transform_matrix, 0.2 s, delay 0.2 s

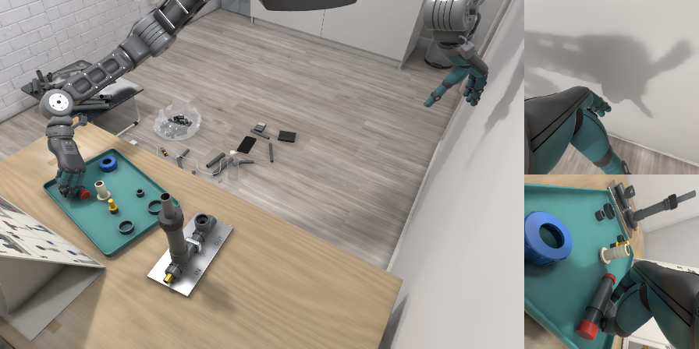R 308 -776 23, 27 -46 -84, 86 51 -1, 13, tips 15 26 124, 15 66 126, 6 44 74, -10 40 66. L 557 128 317, -3 -6 -100, -8 -100 6, 96, tips 15 12 123, 21 -106 124, 4 -106 125, -13 -107 122. Base. Camera 1078 -514 766, -66 25 -71, 31 95 5
right matrix: -0.436 0.858 0.270 0.308 0.723 0.513 -0.462 -0.776 -0.535 -0.007 -0.845 0.023; gripper: 0.013; thumb: 0.015 0.026 0.124; index: 0.015 0.066 0.126; middle: 0.006 0.044 0.074; ring: -0.010 0.040 0.066
left matrix: 0.997 -0.078 -0.025 0.557 -0.079 -0.995 -0.058 0.128 -0.021 0.059 -0.998 0.317; gripper: 0.096; thumb: 0.015 0.012 0.123; index: 0.021 -0.106 0.124; middle: 0.004 -0.106 0.125; ring: -0.013 -0.107 0.122
base: 0.000 0.000 0.000

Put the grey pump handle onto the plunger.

right matrix: -0.436 0.859 0.268 0.308 0.723 0.512 -0.464 -0.777 -0.535 -0.009 -0.845 0.022; gripper: 0.000; thumb: 0.017 0.052 0.116; index: 0.020 0.037 0.115; middle: 0.006 0.044 0.071; ring: -0.010 0.040 0.063
left matrix: 0.997 -0.078 -0.026 0.556 -0.079 -0.995 -0.058 0.128 -0.021 0.060 -0.998 0.317
